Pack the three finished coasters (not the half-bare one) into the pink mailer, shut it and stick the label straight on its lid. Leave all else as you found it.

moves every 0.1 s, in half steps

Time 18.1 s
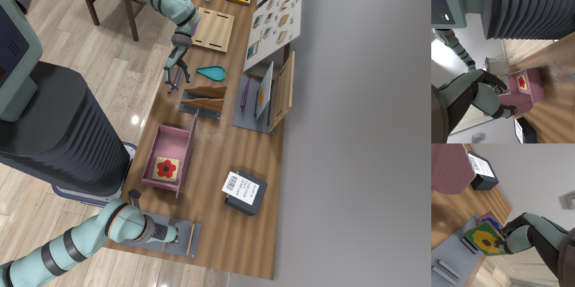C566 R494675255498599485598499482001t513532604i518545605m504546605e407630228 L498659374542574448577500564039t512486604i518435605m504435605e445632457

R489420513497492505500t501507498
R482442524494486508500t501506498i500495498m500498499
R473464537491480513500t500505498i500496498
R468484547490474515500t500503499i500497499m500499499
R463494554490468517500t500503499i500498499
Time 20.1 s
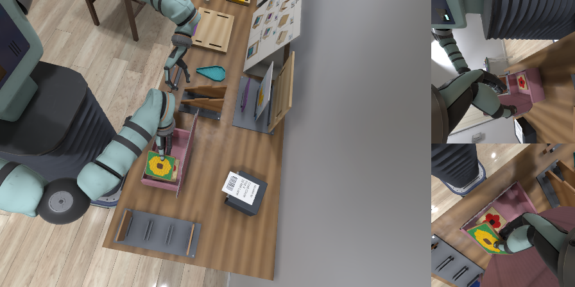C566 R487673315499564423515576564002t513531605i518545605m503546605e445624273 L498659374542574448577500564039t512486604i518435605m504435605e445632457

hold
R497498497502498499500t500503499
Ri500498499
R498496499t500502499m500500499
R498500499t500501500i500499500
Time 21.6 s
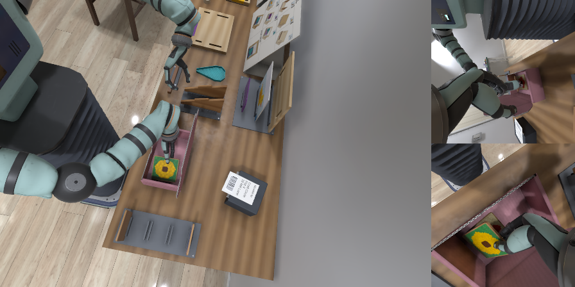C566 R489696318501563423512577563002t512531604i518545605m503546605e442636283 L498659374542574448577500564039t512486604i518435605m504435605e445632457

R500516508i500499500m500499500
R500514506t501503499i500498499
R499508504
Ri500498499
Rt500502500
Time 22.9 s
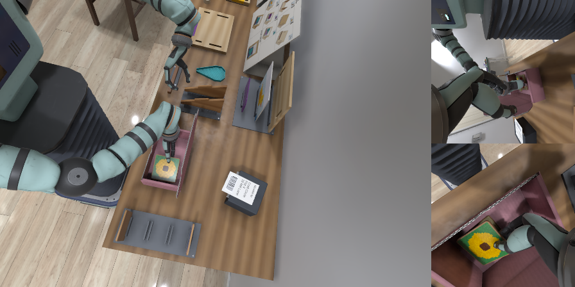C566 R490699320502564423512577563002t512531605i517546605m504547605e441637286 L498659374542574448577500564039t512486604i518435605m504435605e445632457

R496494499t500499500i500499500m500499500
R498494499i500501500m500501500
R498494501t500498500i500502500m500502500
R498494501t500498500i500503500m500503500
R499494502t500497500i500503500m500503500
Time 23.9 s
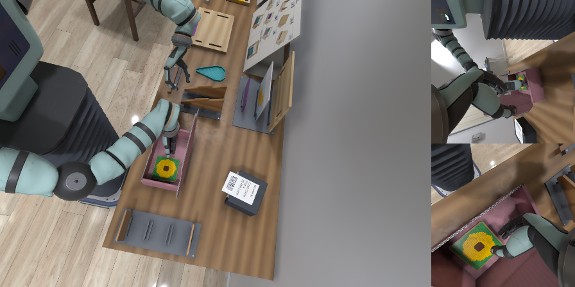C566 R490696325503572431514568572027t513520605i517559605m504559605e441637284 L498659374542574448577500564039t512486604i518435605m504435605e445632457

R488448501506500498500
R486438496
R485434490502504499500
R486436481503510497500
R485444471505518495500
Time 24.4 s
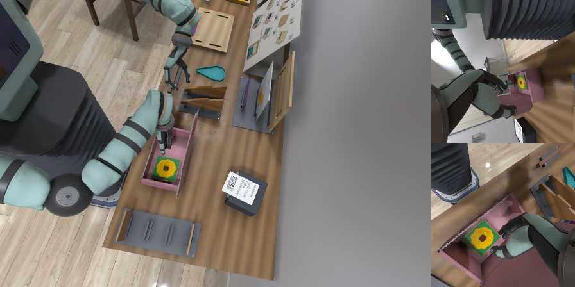C566 R487681323503574433517565574028t513519605i517560605m504560605e443631275 L498659374542574448577500564039t512486604i518435605m504435605e445632457

R486454458507528490500
R489464445510536485500
R490474434513544482500
R491482426515550479500e460506424
R490486422516552477500e451510424
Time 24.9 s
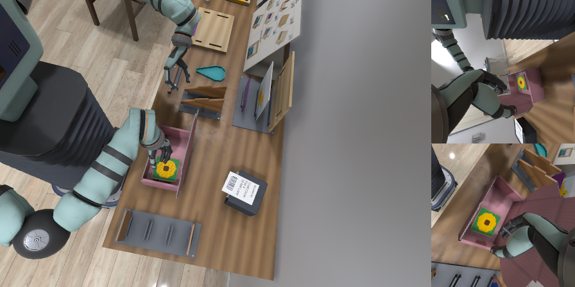C566 R484673308492582443553552567028t513519605i517560605m504560605e437628256 L498659374542574448577500564039t512486604i518435605m504435605e445632457

R490486420516554477500e446506426
R489486418516556477500e443504431
R489486418516556477500e440504436
R490488420516554475500
R492486419516554475500
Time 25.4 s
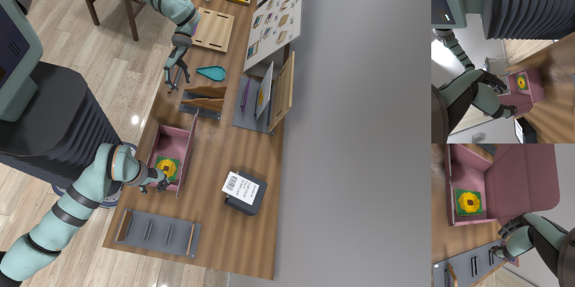C566 R481670284488593465592523531028t513519605i517560605m504560605e420630236 L498659374542574448577500564039t512486604i518435605m504435605e445632457

R492488421516554477500
R493490423516552477500
R504492428513546480500
R521494434510538483500
R539498441509530487500
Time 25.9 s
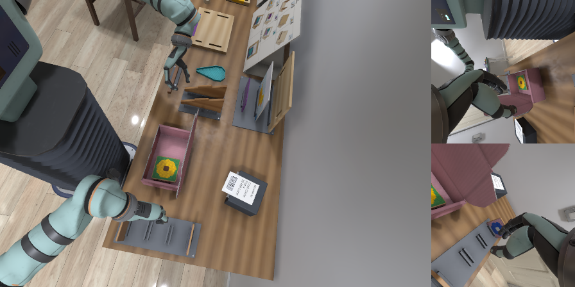C566 R484668265495598482599503490028t513519605i517560605m504560605e406629227 L497658374543574448577500564039t512486604i518435605m504435605e445632457

R556502447506522490500
R572506454503512495500
R583510462
R581516469499500498500
R571524473
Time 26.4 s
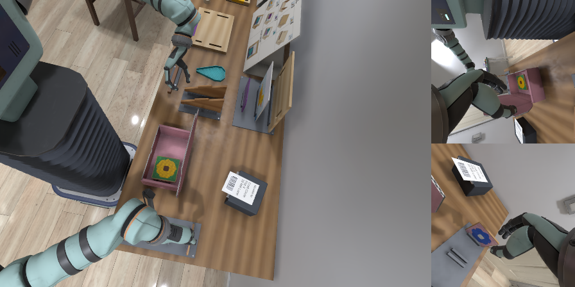C566 R505672253497599486598501481028t513519605i517560605m504560605e414630232 L498659374542574448577500564039t512486604i518435605m504435605e445632457

R549536484
R529540492
R512526497
hold
R499498502
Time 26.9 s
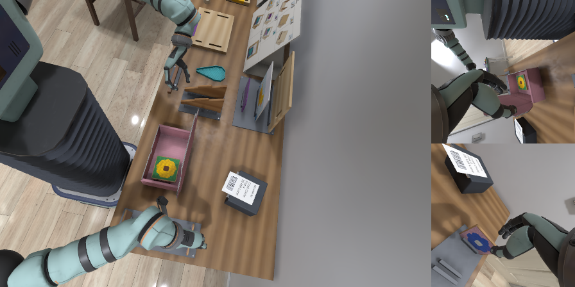C566 R511679251497599485598500482028t513519605i517560605m504560605e419633237 L497659374543574448577500564039t512486604i518435605m504435605e445632457

hold
R498500501t500504500i500497500m500497500
R498514501t500506500i500495500m500495500
R498528501i500495500m500495500
R498534501t500505500i500495500m500495500
R498530501t500505500i500495500m500495500
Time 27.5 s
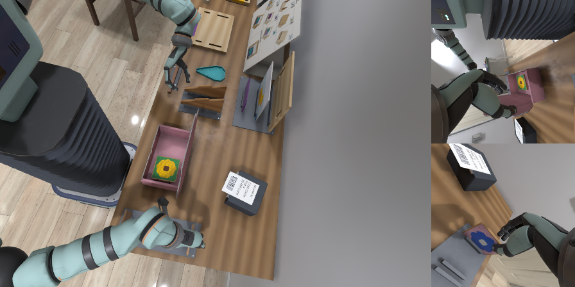C566 R511685251497599485598500482017t513525605i517554605m504554605e419635239 L498659374542574448577500564039t512486604i518435605m504435605e445632457

R498516501t500505500i500495500m500495500
R498504501t500505500i500495500m500495500
Rt500503499i500498499m500499499
Rt501514495i500490497m500495498
Rt500504499i500497500m500499500
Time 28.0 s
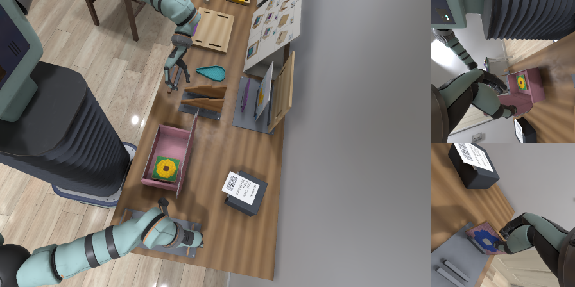C566 R511688251497599485598500482003t513532604i518548605m504549605e419636239 L498659374542574448577500564039t512486604i518435605m504435605e445632457

Rt501514495i500491497m500495498
Rt503524488i499483492m500491496
R496494499t504528485i499481490m500490495
R496482499t503524487i499483491m500492496
R498466501t503521490i501485493m500493497
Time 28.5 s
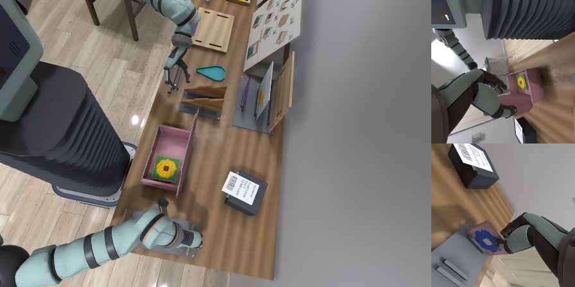C566 R511686251497599485598500482000t513535603i516546605m503547604e418636239 L498659374542574448577500564039t512486604i518435605m504435605e445632457

R499436502t502519491i501487494m500494497
R496410501t502517493i499489495m500495498
R491406505499498502500t501514494i498491496
R482420511497494503500t501512495i497492496m501496498
R467442522495488505500t501510496i499493497
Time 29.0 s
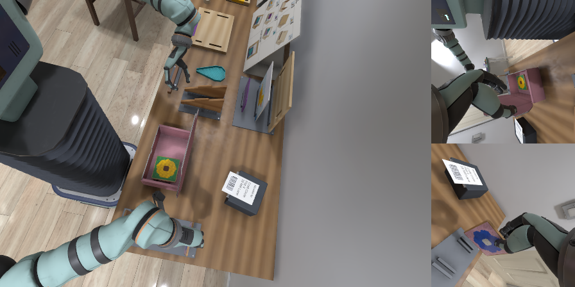C566 R509666252497599484599500484000t513534604i518547605m503547605e419628234 L498659374542574448577500564039t512486604i518435605m504435605e445632457

R453464532494484510500e489476482
R441482542493480512500t501512495i499490496
R435492548491478513500t501515494i499489496m500495498
R435500550492476515500t501516493i499488495
R440502550492474517500t502517493m500494498
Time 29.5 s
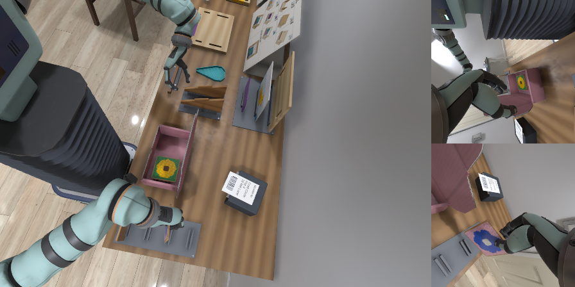C566 R494661263491596475599510503000t513534603i518546605m504547605e415624230 L497659374542574448577500564039t512486604i518435605m504435605e444632457

R449504554490470517500t502516493
R458506558488468518500t501515494i499489495
R468508561487466520500t501514495i499490496m500495498
R476508563486462523500t501512495i499491496
R487508564486458523500t501511496i499492497m500496498
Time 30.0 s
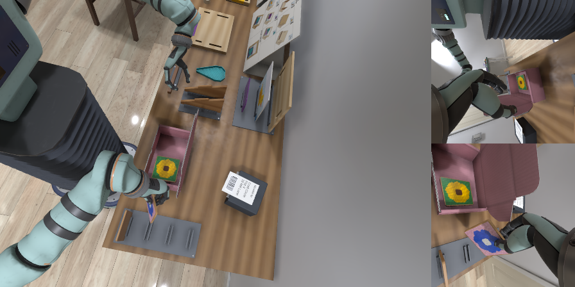C566 R483663279485590460590529531000t513534604i517546605m503547605e420623234 L498659374542574448577500564039t512486604i518435605m504435605e445632457

R496512566484456525500t501510496i500493497m500497498
R503514568482456526500t501509497i500494498
R507514569484454525500t500508497m500498499
R507514569484454525500
R507514567482452526500
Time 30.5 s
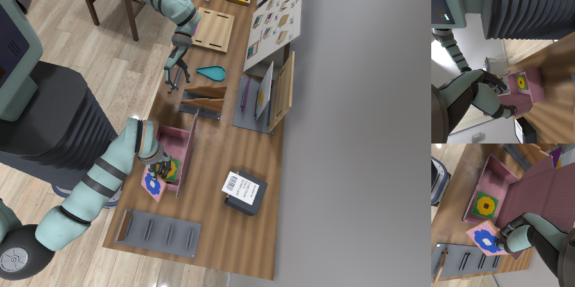C566 R484667295485579441564553556001t513534604i518547605m503547605e435623250 L498659374542574448577500564039t512486604i518435605m504435605e445632457

R507512567482452526500e544508581
R505514567484454523500
R505514567484454523500
R505512561484456523500
R502506537492472515500
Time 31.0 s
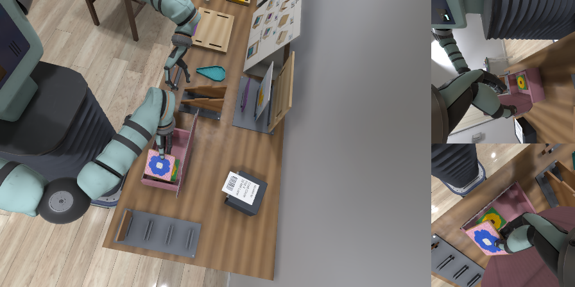C566 R487672315500564423516576563001t513534604i517547605m503547605e446624273 L498659374542574448577500564039t512486604i518435605m504435605e445632457

hold
hold
hold
hold
hold
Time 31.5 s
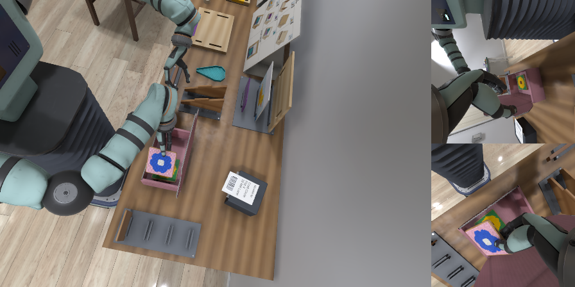C566 R488672316501564423512576564001t513534604i517547605m503547605e446624275 L498659374542574448577500564039t512486604i518435605m504435605e445632457

R499526498
R500556494
R501564489
R501562489
R499550496
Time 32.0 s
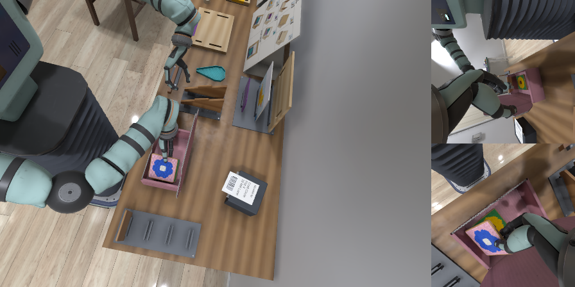C566 R488686315501564423512576564001t513533604i517547605m503547605e443632277 L498659374542574448577500564039t512486604i518435605m504435605e445632457

R499534502
R499526513
R502526522
R501522518
R499516513
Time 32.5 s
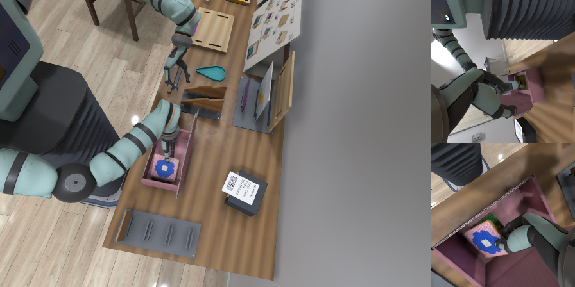C566 R489695318501564423512576563001t513534604i517547605m503547605e442636283 L498659374542574448577500564039t512486604i518435605m504435605e445632457

R498516509t500507497m501496498
R498514507
R499508504t501508498i500492497
Rt501511496i499491496m500495497
Rt502514495i499489495m500494497
